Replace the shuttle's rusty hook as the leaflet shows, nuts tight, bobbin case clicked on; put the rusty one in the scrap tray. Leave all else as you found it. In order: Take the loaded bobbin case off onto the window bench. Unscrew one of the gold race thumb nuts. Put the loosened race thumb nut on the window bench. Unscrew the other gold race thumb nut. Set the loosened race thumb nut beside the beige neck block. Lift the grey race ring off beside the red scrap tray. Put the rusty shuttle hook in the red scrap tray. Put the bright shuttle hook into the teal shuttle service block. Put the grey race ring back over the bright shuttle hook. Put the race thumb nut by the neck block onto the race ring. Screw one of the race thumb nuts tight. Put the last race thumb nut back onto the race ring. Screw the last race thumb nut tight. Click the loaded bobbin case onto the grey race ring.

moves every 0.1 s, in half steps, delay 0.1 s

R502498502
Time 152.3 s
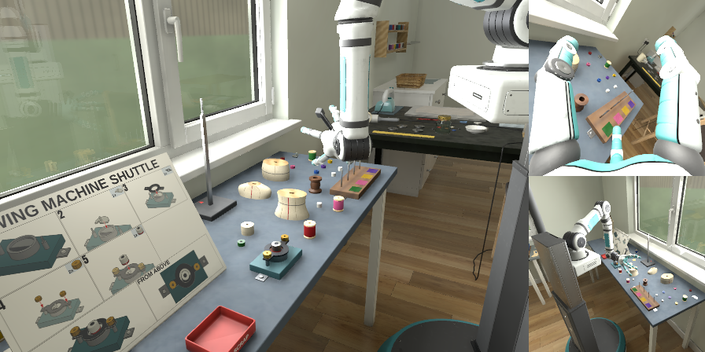C520 R550574529497519598595531497158t500410647i585472647m553573647r447573647l415472647e558461468

R502496500496500504500t500504500i496501500m498497500r502497500l504501500
R500494496491500509500t500507500i493502500m496494500r504494500l507502500
R497490488483502515500t500510500i491503500m494492500r506492500l509503500
R497484482474504524500t500510500i491503500m494492500r506492500l509503500
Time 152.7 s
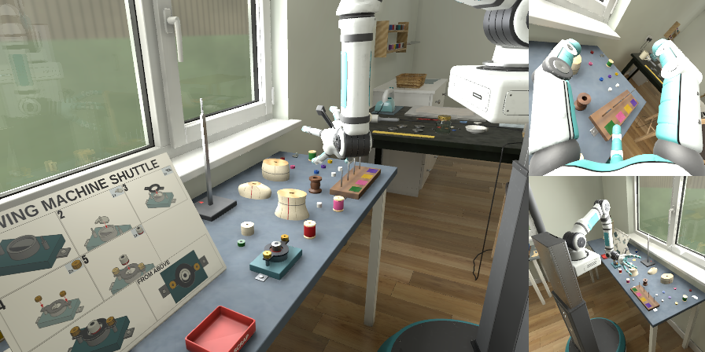C520 R549573528496525597593537494149t500417647i578474647m549567647r451567647l422474647e560456467

R494480478466508530500t500509500i490503500m494492500r506492500l510503500
R492478478464510533500t500506500i490504500m494491500r506491500l510504500
R492478478462512533500t500505500i490504500m494491500r506491500l510504500
R492478478460512531500t500505500i490504500m494491500r506491500l510504500
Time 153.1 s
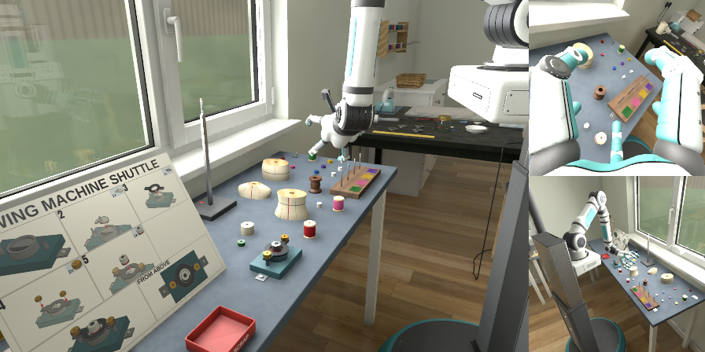C520 R547570522494549587581554476126t500427647i567479647m541556647r459556647l433479647e571439468

R492476476460514531500t500506500i490503500m494491500r507491500l510503500
R494476478462518531500t500507500i489503500m493491500r507491500l511503500
R492478478462520527500t500508500i489503500m493491500r507491500l511503500
R492480478460520525500t500509500i489503500m493491500r507491500l511503500
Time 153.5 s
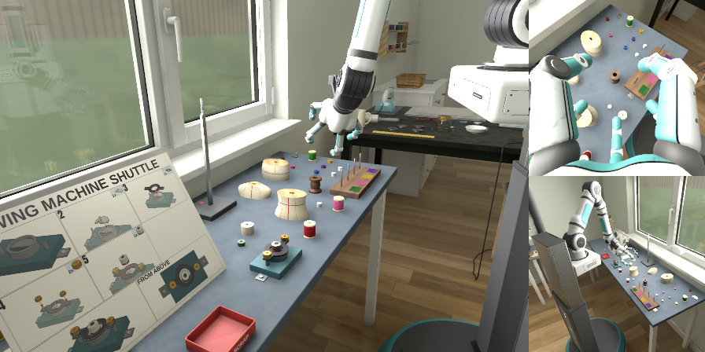C520 R546566517490568573565560453106t500434647i556482647m535547647r466547647l444482647e582428471

R492480478460520525500t500509500i489504500m493491500r507491500l511504500
R494478478460522523500t500509500i489504500m493491500r507491500l511504500
R494478478459524521500t500509500i494502500m496495500r503495500l506502500
R492480478459526519500t500509500i495502500m497495500r503495500l505502500
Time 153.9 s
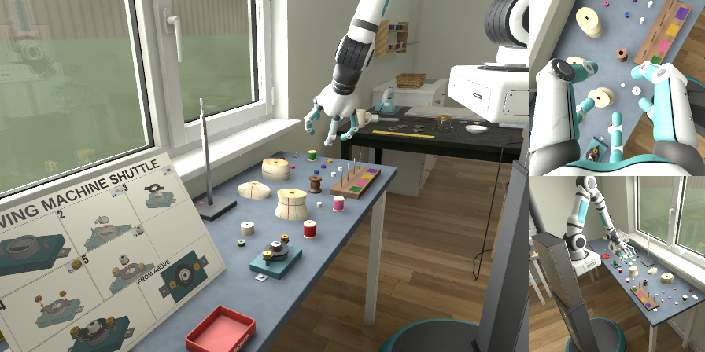C520 R543562511487585551544551426081t500445647i543486647m527537647r473537647l457486647e595419475

R493482482465522517500t500510500i496501500m497496500r503496500l504501500
R495486488473516512500
R497490490476514508500t500510498i486504496m491488496r509488496l514504496
R497490490478514506500t500502500i499500500m500499500r500499500l501500500
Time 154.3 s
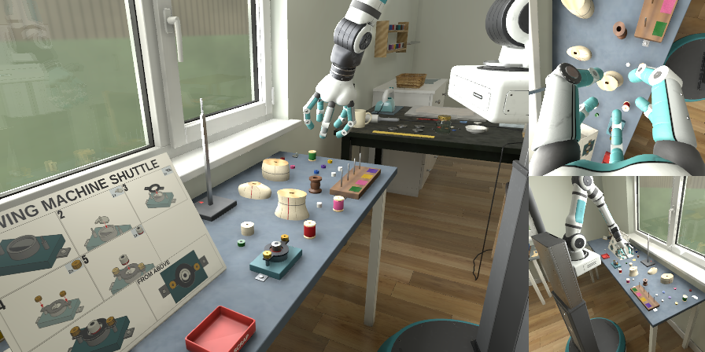C520 R542559507483593531527535410067t500456647i539487647m523532647r477532647l461487647e604414477

R497488488480514505500t500502500i499500500m500500499r499500500l501500500
R497488488480516507500i505498501m504505501r496505501l495498501
R497490488478516508500t500501500
R497490488478516506500t500501500
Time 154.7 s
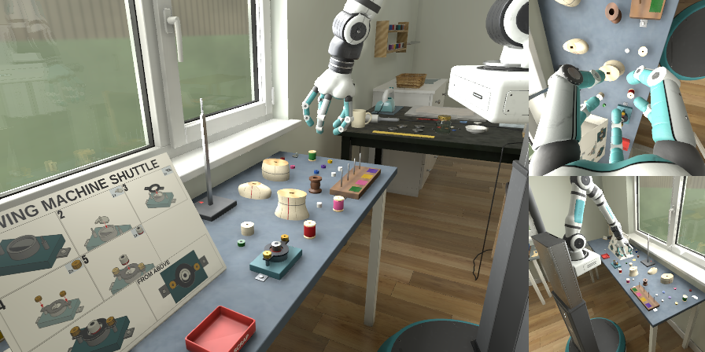C520 R540557503481596519515522403063t500459647i536488646m523531646r477531646l464488646e608413479

R492484474476530508500i501500500l499500500
R487476455471552512500
R482472439471566514500
R479472433473572514500
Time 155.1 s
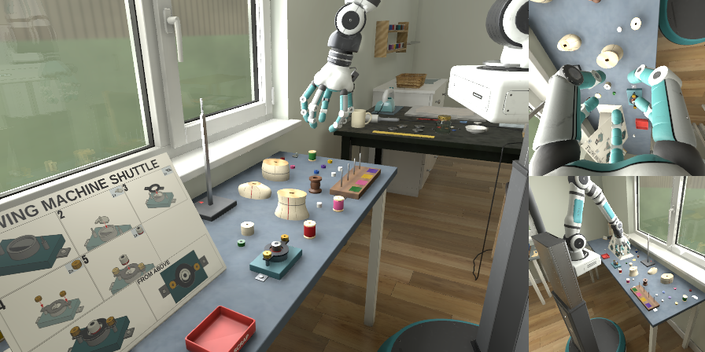C520 R537553493476597505477500403064t500460647i538488646m524532646r476532646l462488646e612411477

R477472433475572514500
R479472435475570512500
R479472437473570512500
R477476435471570510500
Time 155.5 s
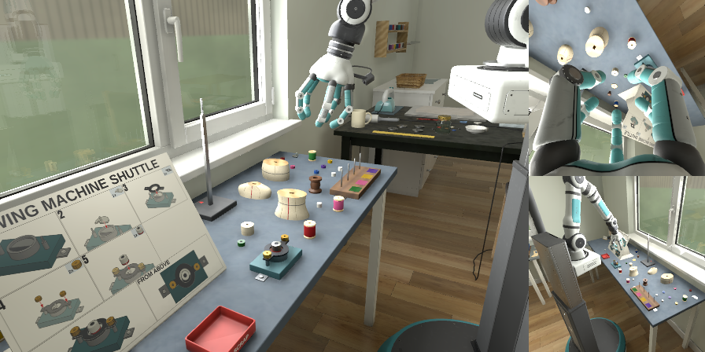C520 R532547480470595502436482426064t500460647i538488646m524532646r476532646l462488646e616410474

R477478433469570508500
R477482431468570506500
R477486431466572504500
R475488430464572505500
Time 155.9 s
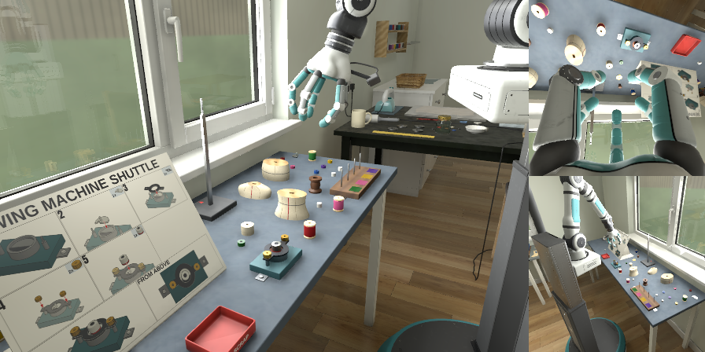C520 R526543465465594499409466475064t500460647i538488646m524532646r476532646l462488646e617409470

R475486428462572503500
R477488427460572501500
R480490441466560500500
R487492459476542500500
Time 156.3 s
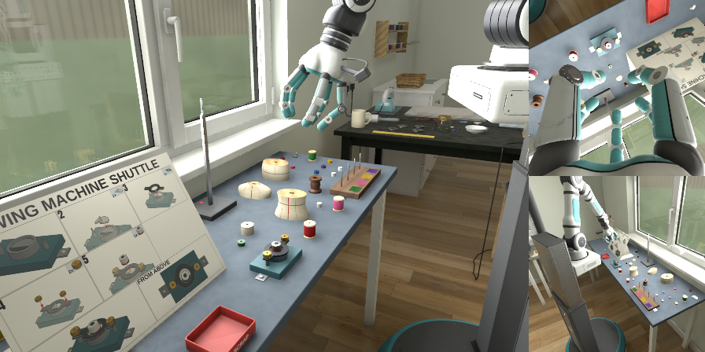C520 R520541448461592493414467539064t500460647i538488646m524532646r476532646l462488646e614410466

R494494478486524499500
hold
R502498500
hold
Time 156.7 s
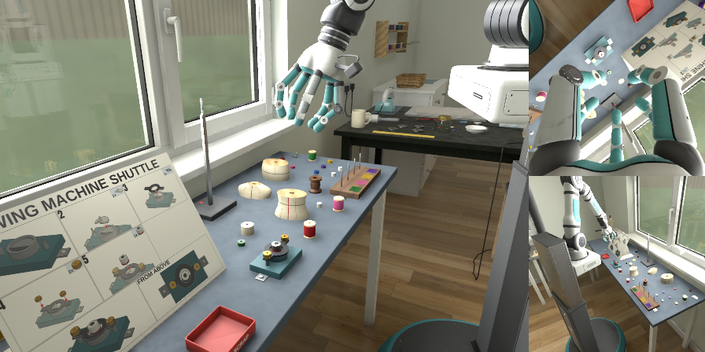C520 R519540444461592491419470550064t500460647i538488646m524532646r476532646l462488646e614411466

R502498502
hold
hold
R504496506
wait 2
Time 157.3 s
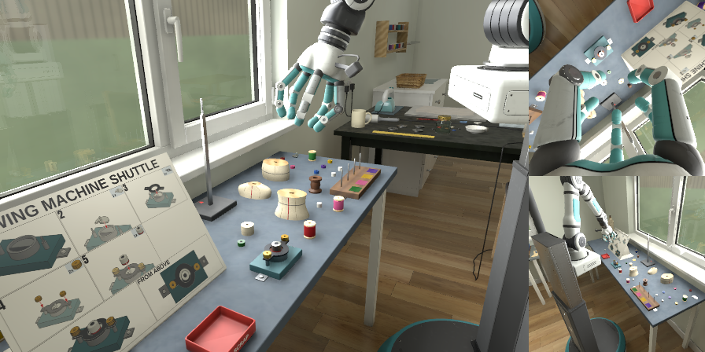C520 R519540445461592491419470550064t500460647i538488646m524532646r476532646l462488646e614410466

hold
hold
R502506502e500506500
R502516502e500518500
R502528502e502530500
